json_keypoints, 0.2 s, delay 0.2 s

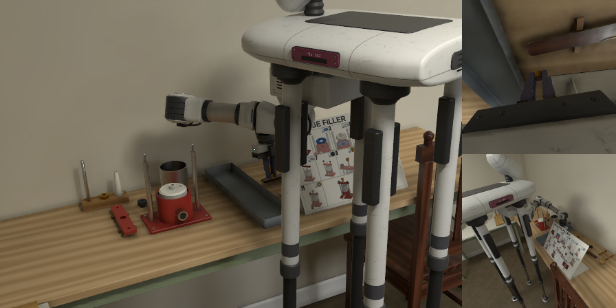R 513 -170 57, -16 4 -99, -20 -98 0, 13. Base. Camera -789 1124 894, 70 -60 -38, -66 -75 -5
{"arm": {"points": [533.0, -174.3, 175.5, 516.6, -153.9, 57.2, 510.0, -186.0, 57.1]}, "base": [0.0, 0.0, 0.000]}

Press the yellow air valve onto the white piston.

{"arm": {"points": [539.2, -157.5, 188.0, 521.2, -144.2, 69.7, 518.2, -163.9, 69.6]}}
